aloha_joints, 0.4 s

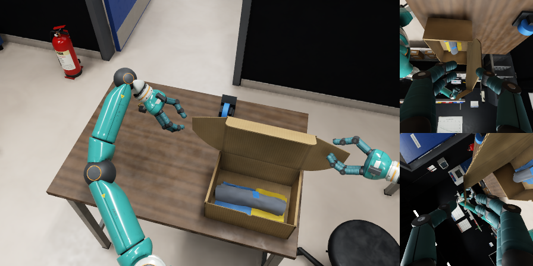R joints 117 100 -60 93 -17 55 -25, 542 -214 383, 34 92 -19, -48 -1 -88, 34, tips 0 -26 145, 12 25 146, -12 25 146. L joints 134 79 -73 53 -39 103 25, 573 285 318, 4 -73 -69, 100 3 3, 35, tips 0 27 145, 12 -25 147, -12 -26 147. Torso joints 351. Base. Camera -82 41 1184, 58 15 -80, 27 -96 1
[2.334, 1.371, -1.267, 0.922, -0.679, 1.802, 0.429, 0.28, 0.000, 0.027, 0.145, 0.012, -0.025, 0.147, -0.012, -0.026, 0.147, 2.051, 1.741, -1.052, 1.625, -0.292, 0.956, -0.428, 0.27, 0.000, -0.026, 0.145, 0.012, 0.025, 0.146, -0.012, 0.025, 0.146, 0.351, 0.000, 0.000, 0.000]

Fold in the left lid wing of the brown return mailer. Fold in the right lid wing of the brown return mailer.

[2.319, 1.391, -1.257, 0.954, -0.668, 1.751, 0.435, 0.28, 0.000, 0.027, 0.146, 0.012, -0.025, 0.146, -0.012, -0.026, 0.147, 2.162, 1.719, -1.156, 1.495, -0.329, 1.117, -0.261, 0.27, 0.000, -0.026, 0.145, 0.012, 0.026, 0.146, -0.012, 0.025, 0.147, 0.350, 0.000, 0.000, 0.000]
